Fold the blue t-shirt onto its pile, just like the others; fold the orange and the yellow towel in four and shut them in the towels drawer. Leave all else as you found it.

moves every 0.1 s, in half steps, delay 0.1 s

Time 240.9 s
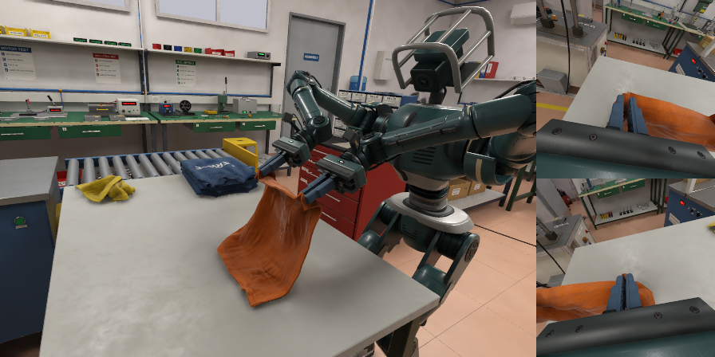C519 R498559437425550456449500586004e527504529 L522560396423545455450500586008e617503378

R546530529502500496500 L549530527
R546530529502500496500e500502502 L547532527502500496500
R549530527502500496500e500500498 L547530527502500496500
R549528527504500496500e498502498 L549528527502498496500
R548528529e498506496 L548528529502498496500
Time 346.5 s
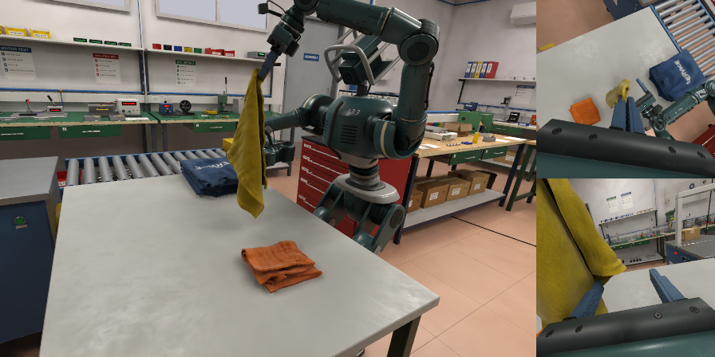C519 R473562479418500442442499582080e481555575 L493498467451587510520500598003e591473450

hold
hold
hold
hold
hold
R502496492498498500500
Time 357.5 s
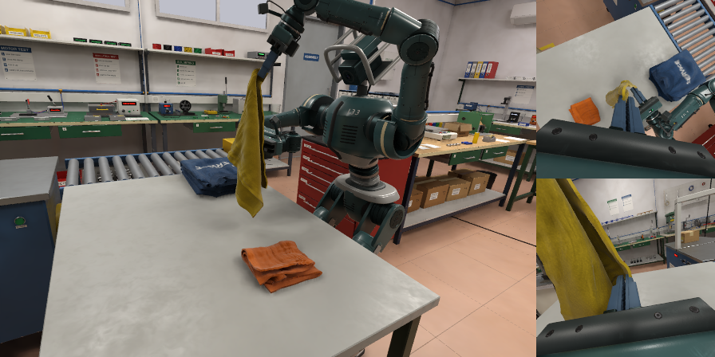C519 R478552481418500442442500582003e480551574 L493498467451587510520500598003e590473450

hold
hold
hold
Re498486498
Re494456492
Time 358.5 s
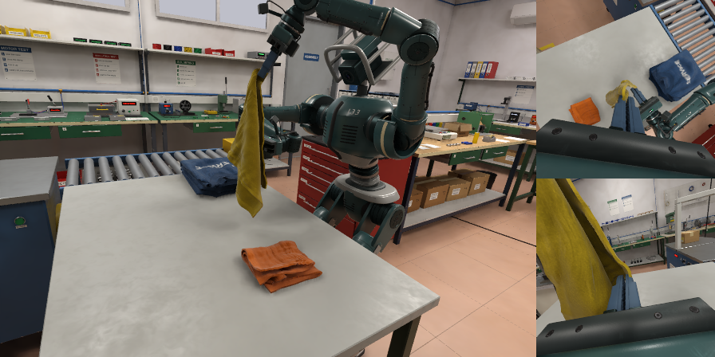C519 R478553481418500442442500582003e479538571 L493498467451587510520500598003e591473450

Re511424483
R498502504502494498500e506454502 L500500498500502500500
R498500508506486496500 L500500500500506500500
R499498512508480494500 L504504498500508498500
R499500514510474493500 L506506496498510496500
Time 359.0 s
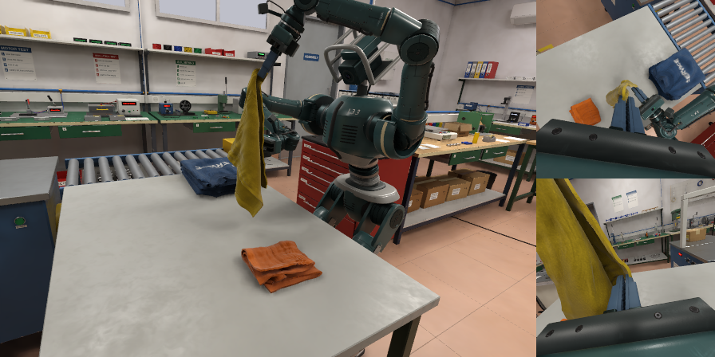C519 R478552482421502438438499579003e480522571 L493498467451587511522500598003e590473449

R499498516511470491500 L506506494498512496500
R501496516513470491500 L506506496498514496500
R501496516512470493500 L508506496498514498500
R501496518510470493500 L508506496498512498500
R501496520510470493500 L510508497500512496500
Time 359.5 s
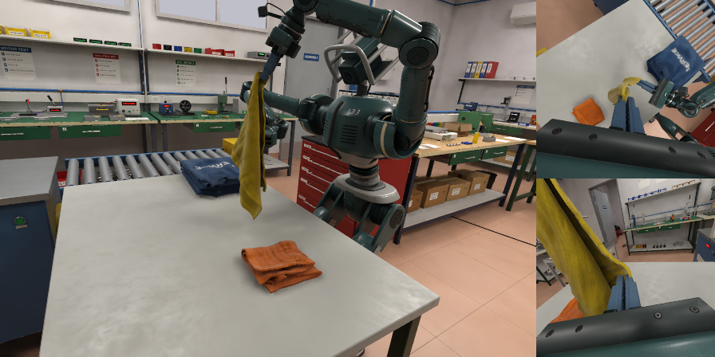C519 R478552486440514421420497560003e479516591 L495500466456588515533501594003e590475447

R503496520512470493500 L510508499500514496500
R503496518512470493500 L510508497498514496500
R501496520513470491500 L510508497498514496500
R501494520513470491500 L510508499498514496500
R503492520512470493500 L512510497498514496500
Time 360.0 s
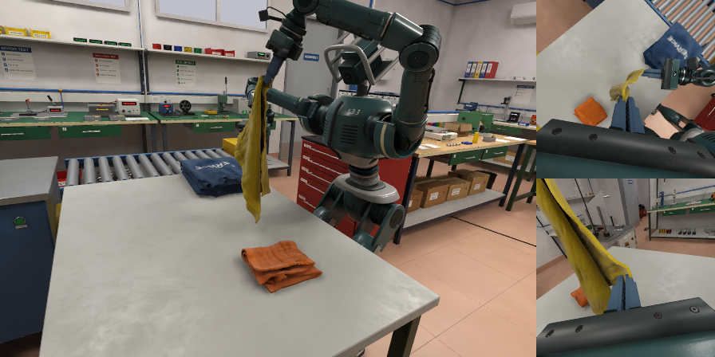C519 R479550492467528410406499534003e483512610 L498502465461590520545500589003e589477445

R505492522516472497500 L514510497498516496500
R505492524520474499500 L514510497496516496500
R503490522520478499500 L514512499496514496500
R501486522518480499500 L514512499496512496500
R505488518514480501500e530454498 L512510499496510496500
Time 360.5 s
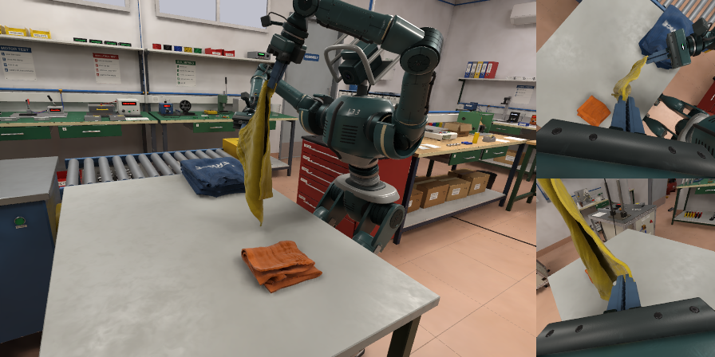C519 R479548497487541410401498513003e493497616 L501505464467592522556501583003e589478442

R505492514512484501500e509494511 L510506499498508498500
R499500516514488501500e499512518 L508506500498508498500
R495500518514490501500e499512516 L508506500498508498500
R497496516512492501500e499508512 L508506500498506498500
R503490518514486501500e499510514 L512508499498508496500
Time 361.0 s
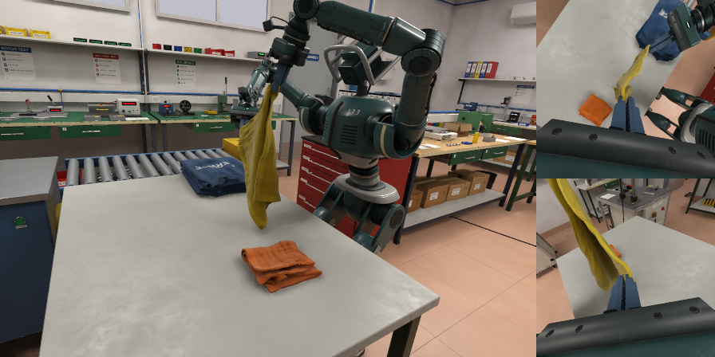C519 R480546502499552415400497499003e497492617 L504507464471593522562501578003e590479441

R505486524518480501500e497514514 L518512499496512496500
R504484528522476499500e493518512 L520516499496516496500
R504484528522476499500e490516503 L522514501496516494500
R507484526522476501500e490512497 L522516501496514494500
R511482525522476501500e490508491 L522516501496514494500
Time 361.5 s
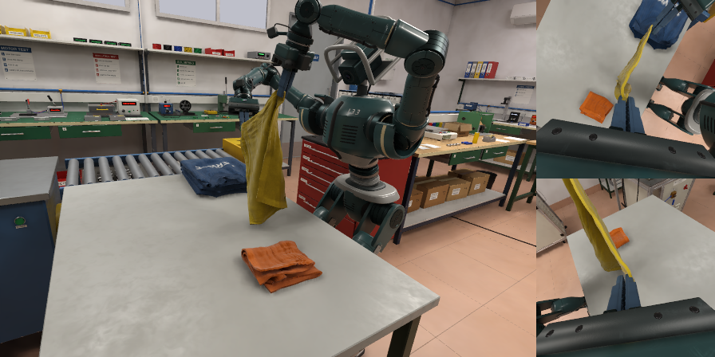C519 R481542509513567427402498480003e496496620 L509511464478595522571500570003e591480440

R513480525524478503500e493502488 L524518503494514496500
R513480523526482505500e497492484 L522516503494512496500
R515478523527486510500e505478480 L524516503494510496500
R517478523527488512500e513466477 L524518505494510496500
R519474523527490512500 L526520505494510496500
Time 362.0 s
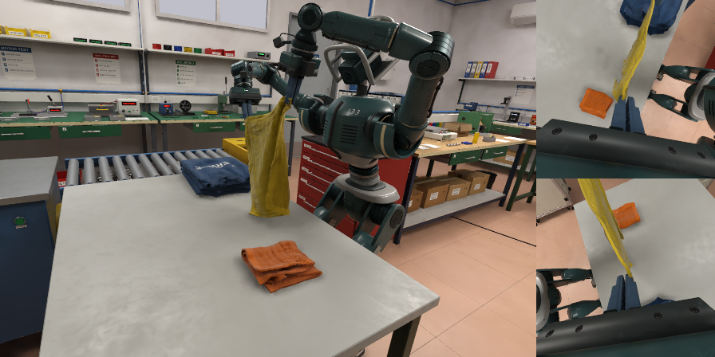C519 R484537515520581445406499465003e495495617 L514515465484597519578501563003e594481438

R519474523527490512500 L526518507494510496500
R519472521527488514500 L528518508494510496500e516496499
R521472521527488514500e510476473 L528520508494510496500
R523470521529488512500e508480472 L527522510494510496500
R523470521527490512500 L527522510496510496500
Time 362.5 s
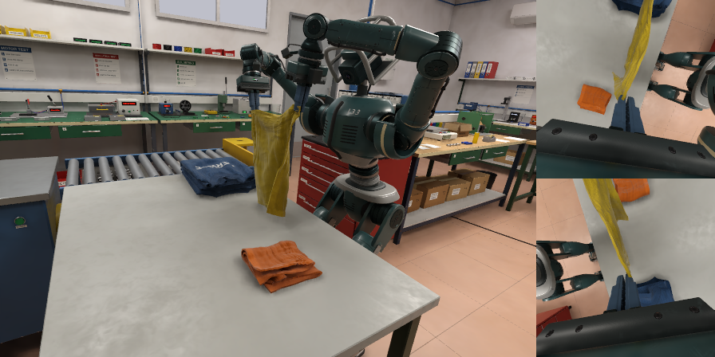C519 R489530521514594469410498456003e499485610 L522520467489598515583501556003e598481437

R521474517523492511500 L524518507496508496500
R517480513518492509500 L520512505496506496500
R510490507 L510506505
R502496502504498500500 L502502502
hold
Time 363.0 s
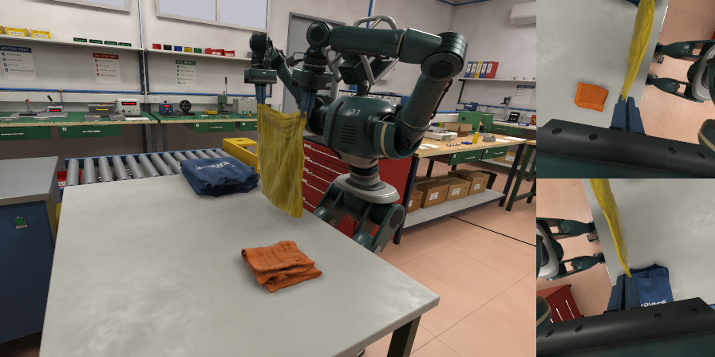C519 R494524525507599488414500449003e502480605 L527525469493599512586500551003e600481436

hold
hold
hold
hold
hold
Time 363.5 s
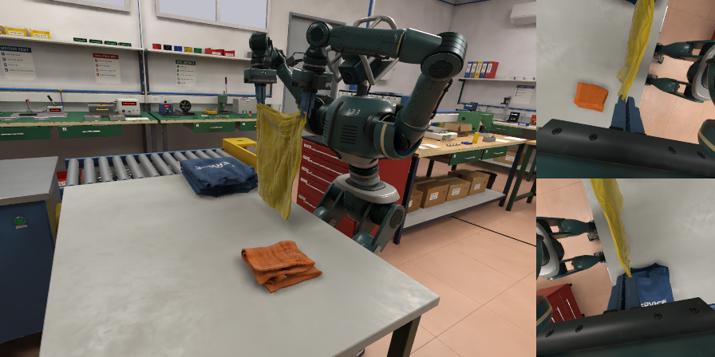C519 R494524525507599488414500449003e503480604 L527525469493599512586500551003e600481436

hold
hold
hold
hold
hold
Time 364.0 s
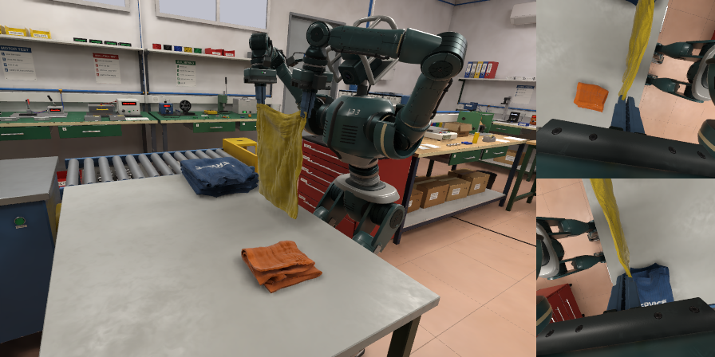C519 R494524525507599488414500449003e503480604 L527525469493599512586500551003e600481436

hold
hold
hold
hold
hold
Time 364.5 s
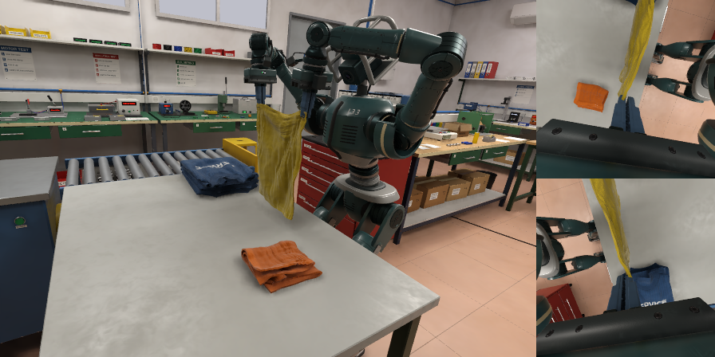C519 R494524525507599488414500449003e503480604 L527525469493599512586500551003e600481436

hold
hold
hold
hold
hold
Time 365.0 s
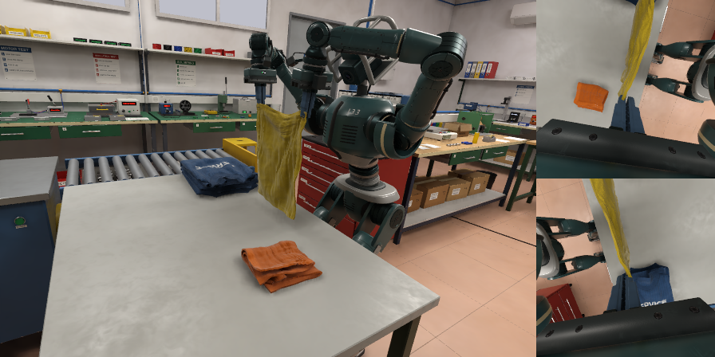C519 R494524525507599488414500449003e503480604 L527525469493599512586500551003e600481436

hold
hold
hold
hold
hold
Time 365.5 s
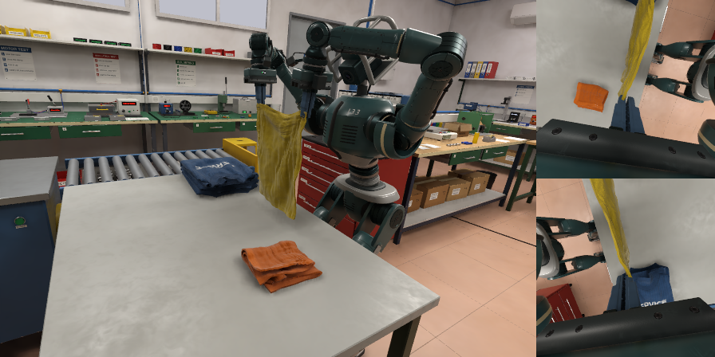C519 R494524525507599488414500449003e503480604 L527525469493599512586500551003e600481436

hold
hold
hold
hold
hold
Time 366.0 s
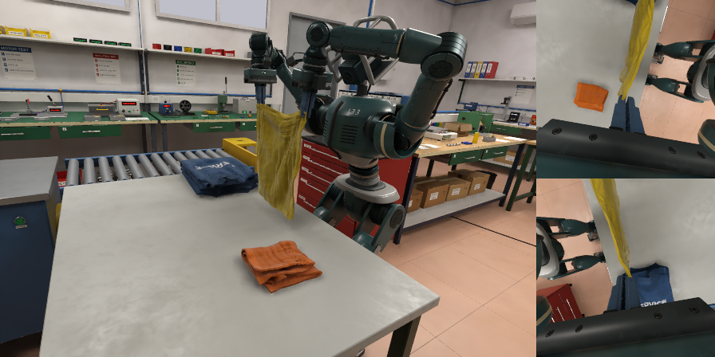C519 R494524525507599488414500449003e503480604 L527525469493599512586500551003e600481436

hold
hold
hold
hold
hold
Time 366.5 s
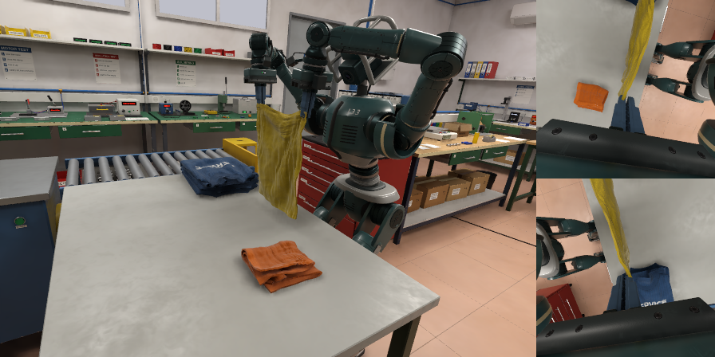C519 R494524525507599488414500449003e503480604 L527525469493599512586500551003e600481436

hold
hold
hold
hold
R515504511 L518504509
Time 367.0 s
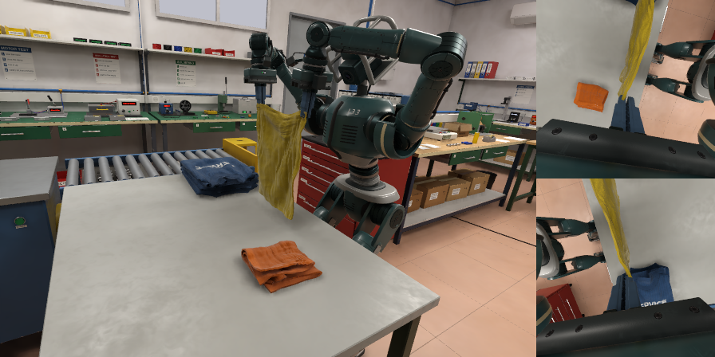C519 R494524525507599488414500449003e503480604 L527525469493599512586500551003e600481436

R533506520e501506524 L535508518498500500500
R546508529502498502500e498512532 L549510525
R550510533 L553514527498502498500
R541514526502500500500 L543518522498502498500
R527514516502500500500 L527518516496500498500
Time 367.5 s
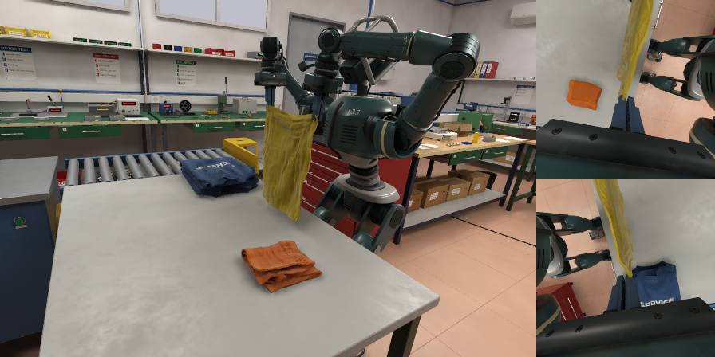C519 R504527531506599489414500449003e503481611 L537528474493599510586500551003e606481434

R508516504 L508518502498500498500
R488518493502500498500 L488518491500502496500e490500501
R471520482 L471520482
R457520476502498498500 L457518476502500498500
R448520471502498498500 L448520469502500498500
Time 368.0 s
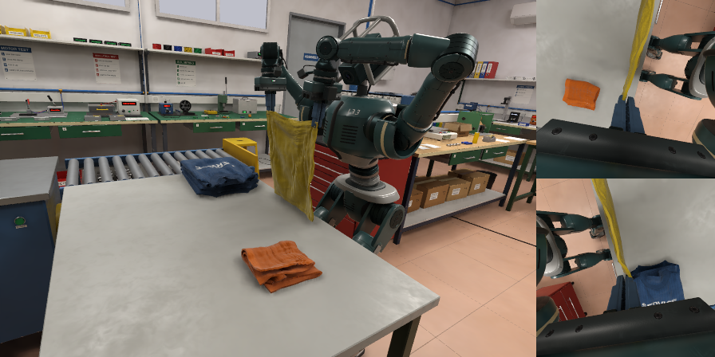C519 R502531530507599491414501449003e502483610 L535532473496599510586499550003e606482434

R446520467e482506461 L444520467
R448522469502500498500e484504461 L446522469500502498500
R452522471 L452522471
R453522473502498498500 L455524473502500498500
R457524476 L457524476502500498500
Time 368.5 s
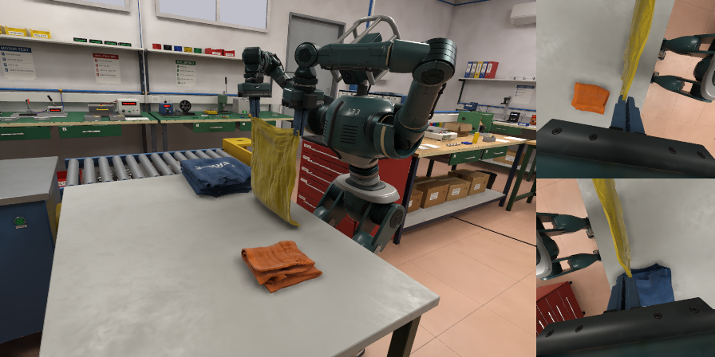C519 R488537522509599493414504449003e496485600 L521538465498599511586497550003e594485434

R459526476502500498500 L459524476502500496500e464512506
R459526476502500496500 L459524476
R459528478 L459526476502502498500
R459528476500498498500 L459528476502502498500
R461528476 L461528478
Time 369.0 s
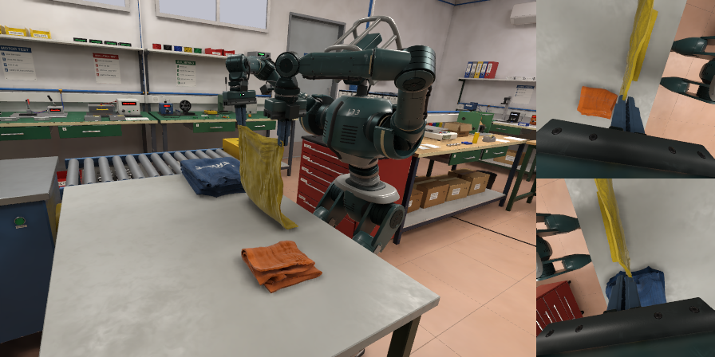C519 R478543516512599494414507449003e492490591 L511544459500599513586493550003e584489435

R463528478500500498500e490514463 L461528478500500498500
R463530478 L461530478
R463532478 L461532478
R463534478500500502500 L463532478
R463534478 L463532478498500502500
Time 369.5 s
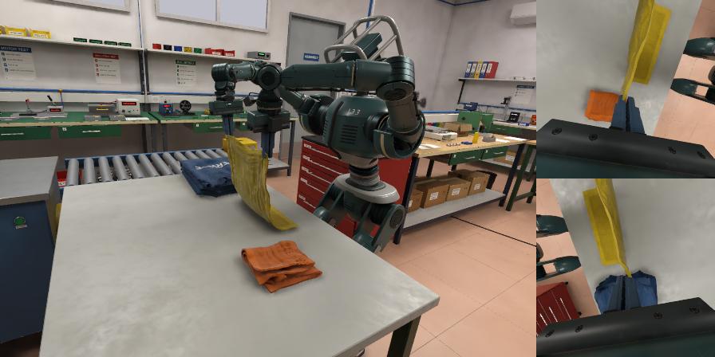C519 R467551510513599495415508449003e488495582 L501552452502599513586492550003e574495436

R465534478 L465534478
R465534480500500502500 L465536480500500502500
R465534480498500504500 L465536480500500504500
R465536480498500506500 L465536480498500506500e473520510
R467538480498500506500 L465536480496500506500
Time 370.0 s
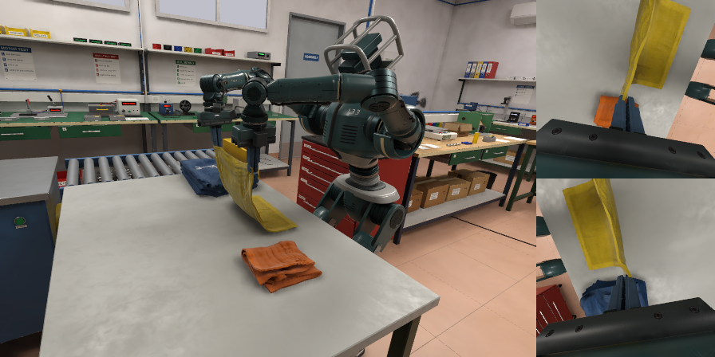C519 R456561503510599493414506449003e486502574 L490563446499599512586494550003e566503437

R469538480496500506500 L469536482496500506500
R475530485496500506500 L475530485496500506500
R483522489498500506500 L483522489498500506500
R490510495 L490510495
hold
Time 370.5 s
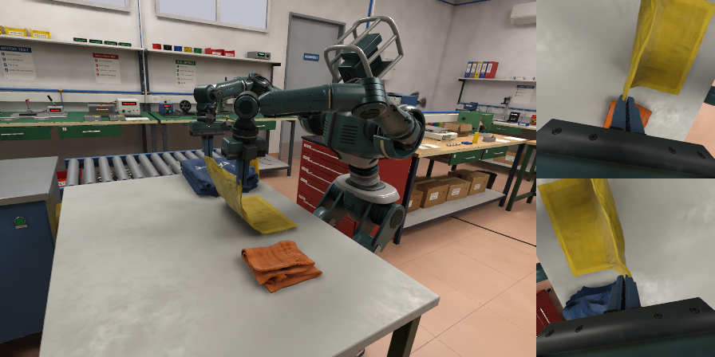C519 R450569499506599491414500449003e485508569 L483571442495599509586500551003e561508439

hold
hold
hold
R500500500
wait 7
B491500500
B477500500
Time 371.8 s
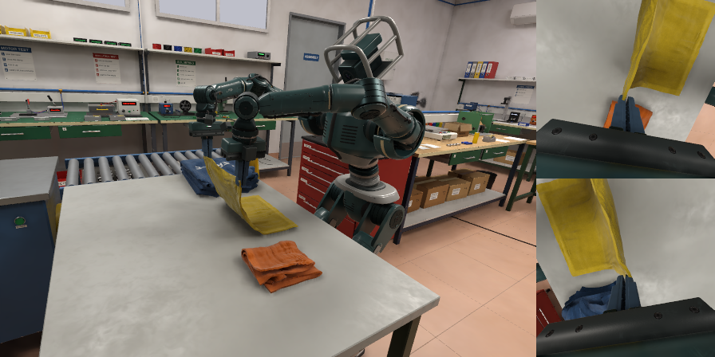C519 R450569499505599491414500449003e485509568 L483571442494599509586500551003e561508439

B463500500
B459500500
B466500500
B481500500
hold
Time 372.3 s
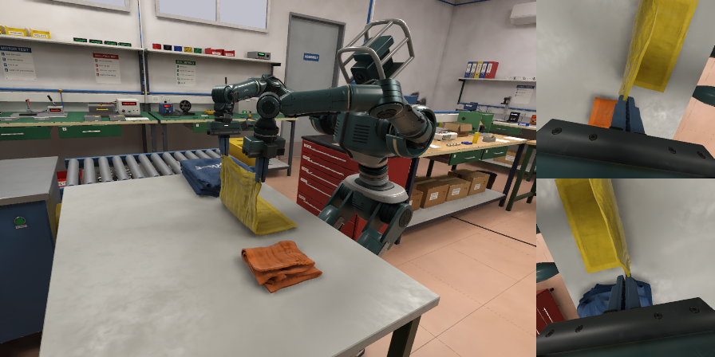C519 R464569508505599491414500449003e499508577 L498570451494599509586500551003e575508448

hold
hold
hold
hold
hold
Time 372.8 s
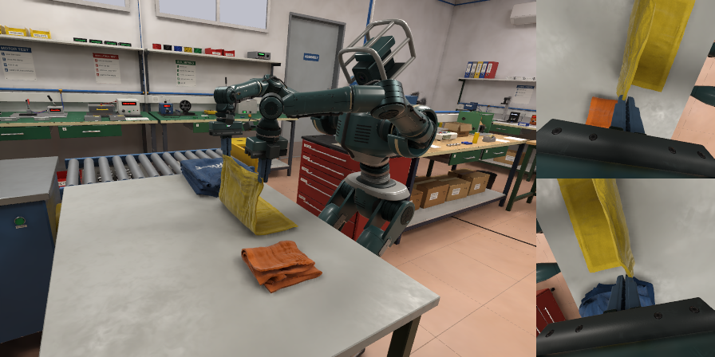C519 R465569508505599491414500449003e500509577 L499571451494599509586500551003e576508448

hold
hold
hold
hold
hold
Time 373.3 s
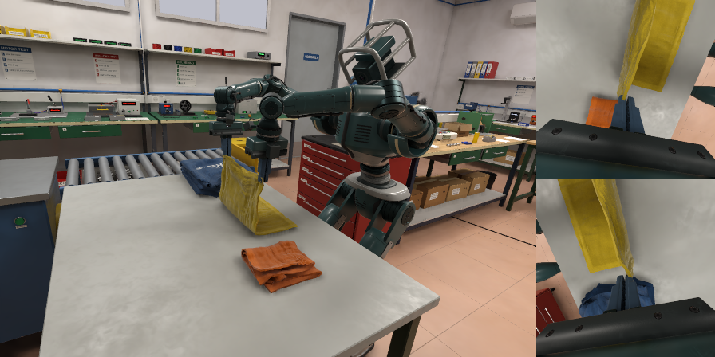C519 R465569508505599491414500449003e500509577 L499571451494599509586500551003e576508448

hold
hold
hold
hold
hold
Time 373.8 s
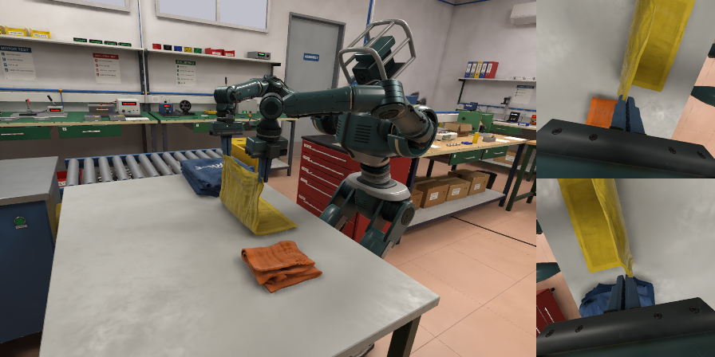C519 R465569508505599491414500449003e500509577 L499571451494599509586500551003e576508448

hold
hold
hold
hold
hold
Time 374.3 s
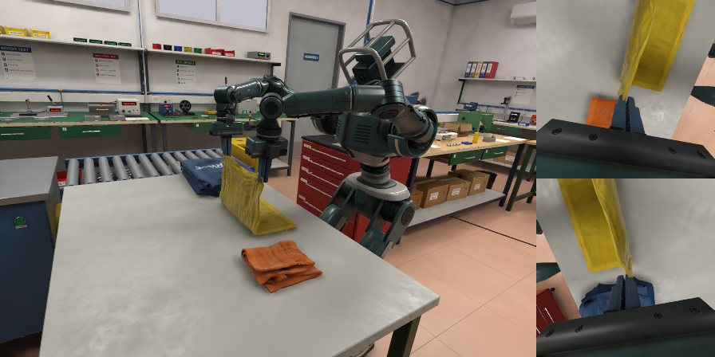C519 R465569508505599491414500449003e500509577 L499571451494599509586500551003e576508448

hold
hold
hold
hold
hold
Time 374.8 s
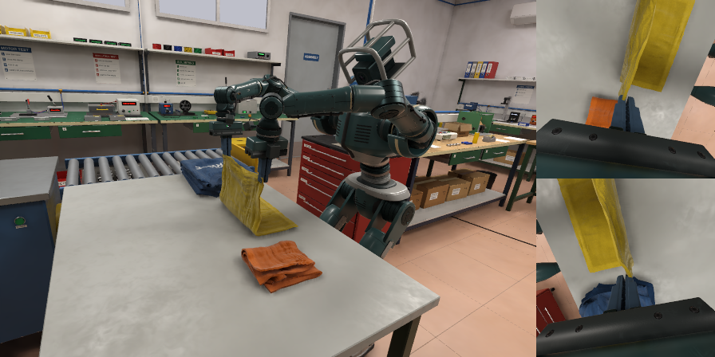C519 R465569508505599491414500449003e500509577 L499571451494599509586500551003e576508448

hold
R502506502498500506500 L502506502496500504500
R506512506495500512500 L506512506491500510500
R509520513493502518500 L512518509487500515500
R513526515491502522500 L515522511485498519500e537482476
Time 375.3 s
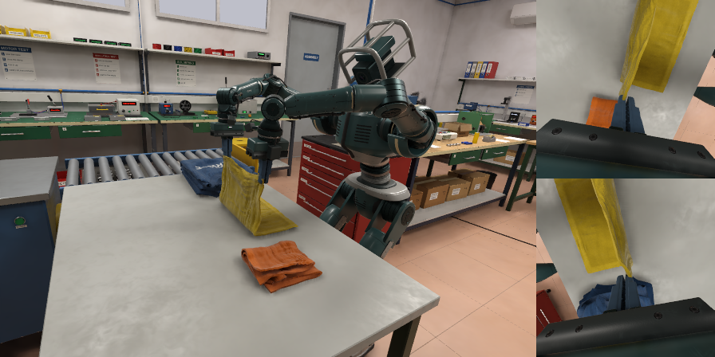C519 R465571509501599490414496450003e500507580 L499572452491599506586504551003e578507447

R517528515489502523500e499484550 L517528515485498521500e538490474
R519528515489502525500e495494550 L517528515485498521500e535496476
R519530517491502526500e495502546 L521530515483498521500e531500478
R521530515491500526500e496504538 L521528515483498521500e527504480
R523532515491500526500e494508532 L523530515483500521500e523508481
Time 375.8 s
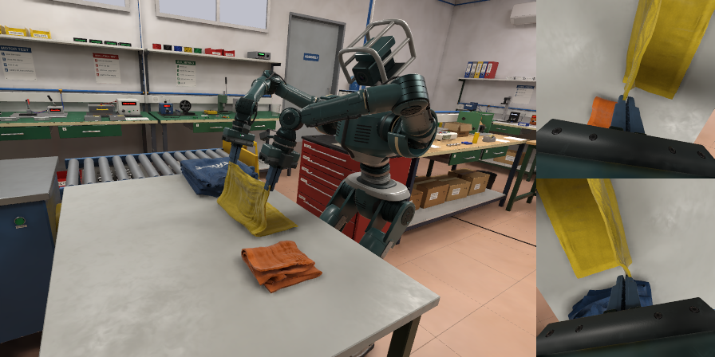C519 R470578513479596481416473453003e499504593 L504579455473596491582527550003e587504441

R525532515489500525500e494512530 L525532515483500521500e519512481
R529534516489500523500e493518526 L527534516483500521500e515518483
R531534518491500526500e489528521 L529534516483498521500e511526481
R529534518491502526500e487538517 L531536518483498521500e505534482
R529534516489502525500e485546513 L529536518483500521500e499534486
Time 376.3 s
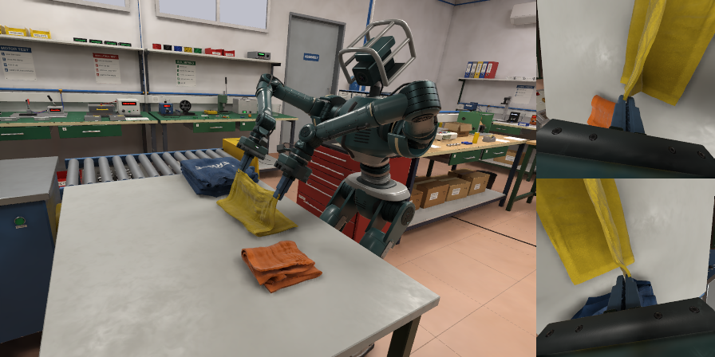C519 R477587517458587473425450457003e497509600 L511588460456586476574550545003e592508436

R527536516489500523500 L527536516485500519500
R525536513491500522500 L525536515487500519500
R523538513491500518500 L525538515489500517500
R523540513491500516500 L523540513491500516500
R523540513491500514500 L521540513491500514500
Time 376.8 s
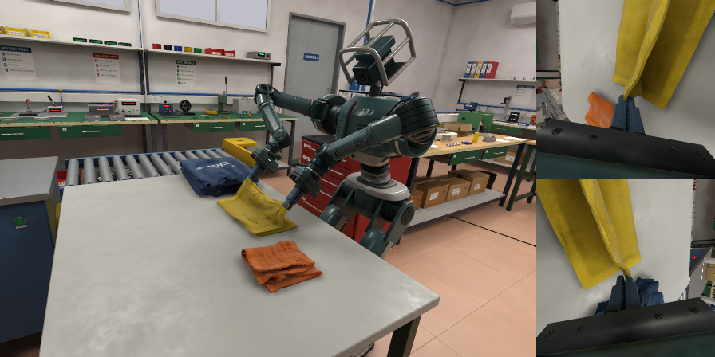C519 R485597521442574466436433463003e494520601 L518598464442574466564568537003e590518433

R523540511491500514500 L519540513491500514500e478540507
R517534511493500512500 L515534511493500512500
R512524507496500508500 L512524507496500508500
R506512502 L508512502
R502504500500500502500 L502504500500500502500
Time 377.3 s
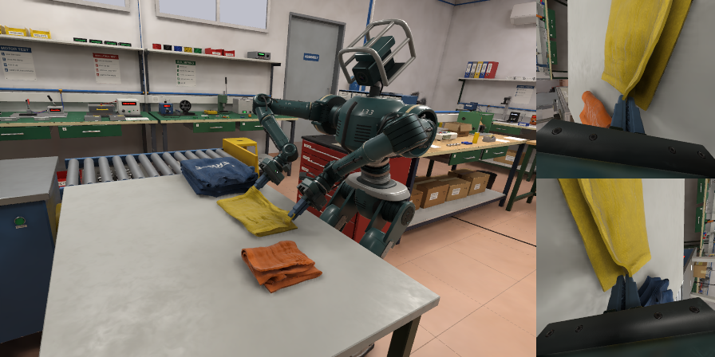C519 R489606524434565462444424468003e492530599 L523607467434565462556576532003e586528434

hold
hold
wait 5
R500502502 L498502500
R502506504e500498496 L498506500
R504510506 L500512500
